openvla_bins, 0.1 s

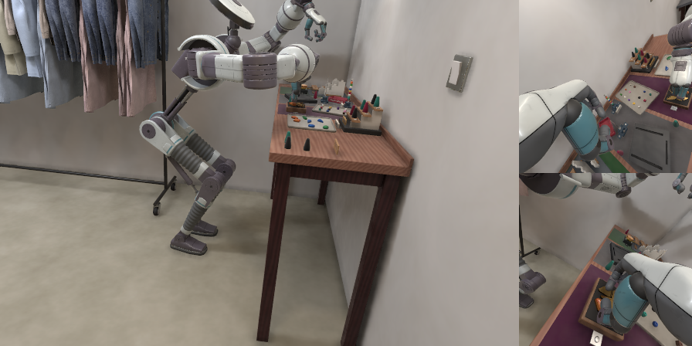R 167 -352 1741, -14 88 45, 8 -45 89, 8, tips 24 38 133, 26 78 135, 9 54 92. L 296 -711 1916, -9 91 39, -80 -30 52, 8, tips 24 -38 133, 26 -79 135, 8 -54 93. Camera 1270, 9 -92 -39

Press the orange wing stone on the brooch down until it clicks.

128 130 130 129 128 127 17 128 128 128 128 128 128 128 128 128 128 128 128 128 128 128 18 128 128 128 128 128 128 128 128 128
